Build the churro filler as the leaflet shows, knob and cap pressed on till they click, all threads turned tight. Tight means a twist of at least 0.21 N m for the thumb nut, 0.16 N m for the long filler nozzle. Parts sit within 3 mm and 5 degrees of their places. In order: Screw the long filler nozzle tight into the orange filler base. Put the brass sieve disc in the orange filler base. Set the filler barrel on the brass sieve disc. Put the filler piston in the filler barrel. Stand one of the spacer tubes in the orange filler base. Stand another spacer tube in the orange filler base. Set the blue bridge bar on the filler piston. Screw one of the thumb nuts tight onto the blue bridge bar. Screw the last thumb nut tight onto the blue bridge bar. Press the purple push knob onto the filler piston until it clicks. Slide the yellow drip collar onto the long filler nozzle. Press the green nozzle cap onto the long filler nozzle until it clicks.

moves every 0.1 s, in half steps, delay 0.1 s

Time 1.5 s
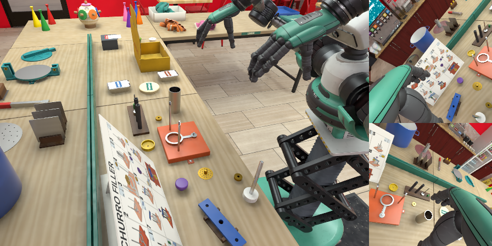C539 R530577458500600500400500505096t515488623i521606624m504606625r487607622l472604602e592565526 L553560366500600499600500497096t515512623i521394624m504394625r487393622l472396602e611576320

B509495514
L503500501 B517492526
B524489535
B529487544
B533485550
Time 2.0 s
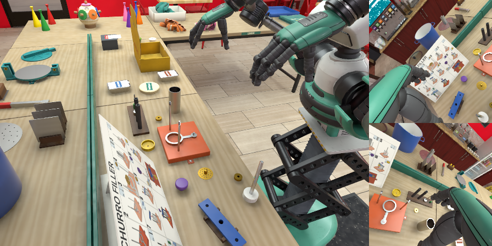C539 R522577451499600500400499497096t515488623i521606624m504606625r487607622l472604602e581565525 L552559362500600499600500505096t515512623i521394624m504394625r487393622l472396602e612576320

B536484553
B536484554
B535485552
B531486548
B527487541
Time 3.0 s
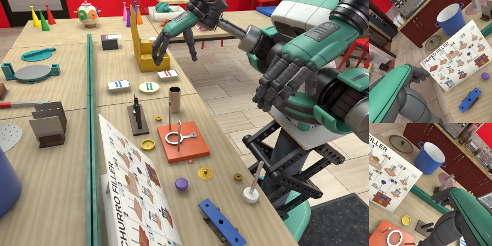C539 R496577422500600500405500470096t515488623i521606624m504606625r487607622l472604602e531565508 L549559345500600499595500532096t515512623i521394624m504394625r487393622l472396602e620576322

hold
hold
hold
R501502502 L503504501
L505502501i501500500r500505501
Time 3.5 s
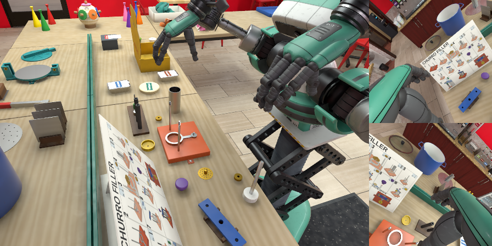C539 R496577423499600500405499470096t515488623i521606624m504606625r487607622l472604602e531565508 L549559345500600499595500532096t515512623i521394624m504394625r487393622l472396602e620576322

Lm501500500r500528499l501515506
Li502500500m502500500r501560478l505546502
R504502502 Lr502558452l507563477
Lr504532448l506546454
Lr502507468l503517460
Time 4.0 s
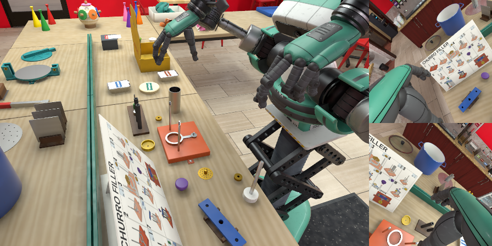C539 R496577423499600500405499470096t515488623i521606624m504606625r487607622l472604602e531565509 L550559345500600499595500532096t515512623i523395624m506394625r490459587l477455593e620576322

Lr500500489l501501482
Ll500498495
Lr500500499l500499497
Ri501500500r500495501 Ll500499497
Rm501500500r500472499l501485506
Ri502500500m502500500r501440477l505454502
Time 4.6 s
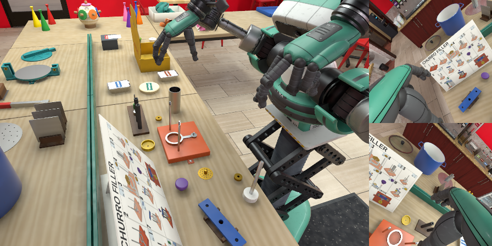C539 R496577423499600500405499470096t515488623i522605624m504606625r487603622l472604603e531565509 L550559345500600499595500532096t515512623i523394624m506394625r490460566l478461561e620576322

Rr502442452l507437477
Rr505468448l506454454
Rr502494469l504483458
Rr500500490l501499481
Rr500500498l500502495
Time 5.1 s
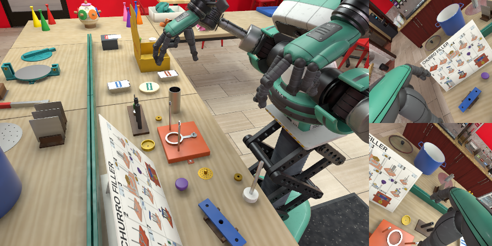C539 R496577423499600500405499470096t515488623i523606624m506606625r490540568l478538563e531565509 L550559345500600499595500532096t515512623i523394624m506394625r490460566l478461560e620576322

Rr500500498l500501497
R506502499l501500498
R509504495498498497500r500500499l501500499
R513508490493496492500
R518512487490494487500e495508491
R522516483488492484500e496506493
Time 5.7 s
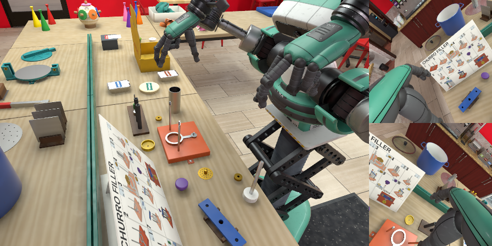C539 R498578421503600497405502468096t515488623i523606624m506606625r490540566l479539560e531566508 L550559345500600499595500532096t515512623i523394624m506394625r490460566l478461560e620576322

R527514480486492480500e495508491
R534516476482492476500e493512492
R539516471480492473500e494516497
R544512468477490467500e492518493
R550508467474490462500e493516495
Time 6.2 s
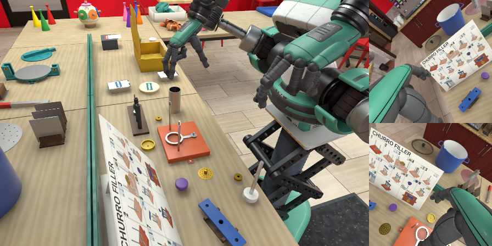C539 R506582414523596484410515460096t515488623i523606624m506606625r490540566l479539560e531566511 L550559345500600499595500532096t515512623i523394624m506394625r490460566l478461560e620576322

R554500466469492458500e493518500
R556492465467496454500e491522496
R558482464466498448500e492522498
R553470465463500443500e493520500
R548456468460502438500e493520500
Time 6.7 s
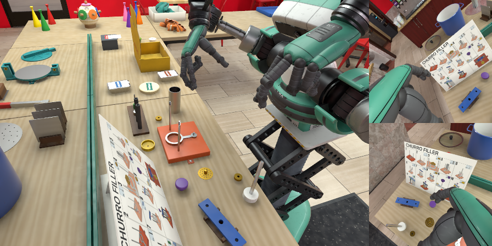C539 R521579404559571462423536448096t515488623i523606624m506606625r490540566l479539560e530569514 L550559345500600499595500532096t515512623i523394624m506394625r490460566l478461560e620576322

R541444472459506433500e493522500
R530434476459512429500e492522498
R510422481459516424500e494524501
R489416485460520419500e493522500 Le486496504
R468414493461522416500e490526499
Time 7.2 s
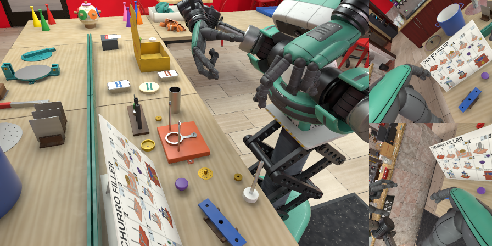C539 R528559396580508440447556437096t515488623i523606624m506606625r490540566l479539560e531572518 L550559345500600499595500532096t515512623i523394624m506394625r490460566l478461560e620576322

R444418502463526411500e490526499
R418422510465530407500e493524504
R396440520467532403500e493524500
R376458530471534401500e493526500 Le479502503
R362480538473538398500e495524503
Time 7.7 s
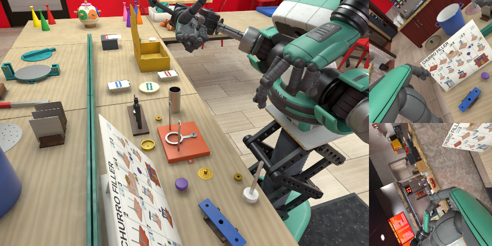C539 R506537397538435434480564426096t515488623i523606624m506606625r490540566l479539560e531575523 L550559345500600499595500532096t515512623i523394624m506394625r490460566l478461560e620576322

R356508542478542393500e495518499
R372518542483546399500
R411518537491548415500
R446514538495548431500
R461508548496548440500e505468493 Le481502504
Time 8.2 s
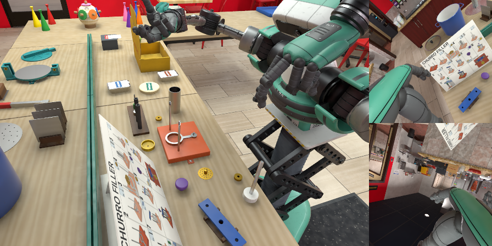C539 R472539408452429448502558419096t515488623i523606624m506606625r490540566l479539560e533577528 L550559345500600499595500532096t515512623i523394624m506394625r490460566l478461560e620576321

R455518570492550438500
R445534594487554429500
R442552616483558422500
R452572629478560418500e506488503
R473582633478560418500e506494506
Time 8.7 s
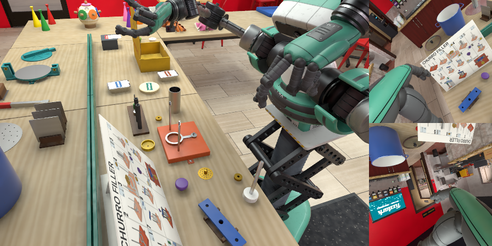C539 R456549432405472488496549413096t515488623i523606624m506606625r490540566l479539560e537572532 L550559345500600499595500532096t515512623i523394624m506394625r490460566l478461560e620576322

R495588632478560418500e505494504
R516592627479558415500
R531596618478552413500
R537592604475544417500
R536582583472534424500
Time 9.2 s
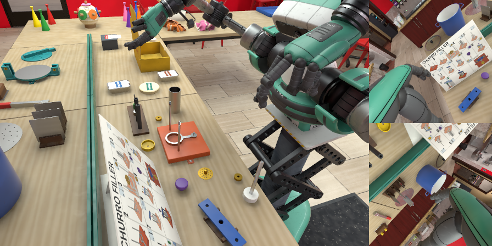C539 R458575465417546533485538409096t515488623i523606624m506606625r490540566l479539560e542571539 L550559345500600499595500532096t515512623i523394624m506394625r490460566l478461560e620576322

R534568563472524431500e495512499
R533554550470518439500
R532540539469516446500
R531532533469512451500
R528522528472510456500
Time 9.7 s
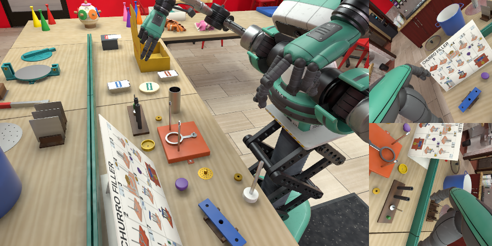C539 R468592479462589526484522404096t515488623i523606624m506606625r490540566l479539560e545576545 L550559345500600499595500532096t515512623i523394624m506394625r490460566l478461560e620576322

R526516524475508464500
R524508521478506469500
R522504518480504473500e488504486
R518502515483504478500e487498485
R516500512486504483500
